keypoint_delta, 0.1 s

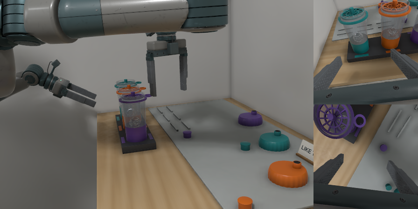R 26 220 992, -1 100 0, 84 1 54, 114. L -296 295 1235, 85 50 16, 18 0 -98, 128. Base. Camera 427, -2 26 96, 100 7 0

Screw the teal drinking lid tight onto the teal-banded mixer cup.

R564520486482501578524498422 L500500500500500500500500500 B500500500
